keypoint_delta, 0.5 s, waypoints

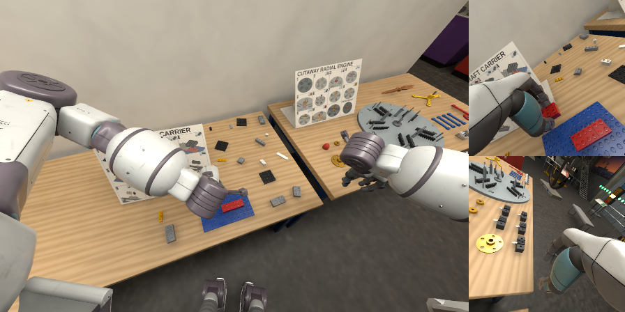R 470 589 285, 0 100 0, 99 0 -12, 43, tips 21 26 153, 30 89 154, 6 90 154. L -81 618 281, -1 100 3, 27 3 -96, 26, tips 22 -35 153, 30 -81 154, 6 -81 154. Base. Camera 735, 0 81 58, 100 0 0

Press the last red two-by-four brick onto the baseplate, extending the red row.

R500500500t500500500i500500499m500499500 L495568449498500514503501484t503473491i499516495m500509497 B500500500
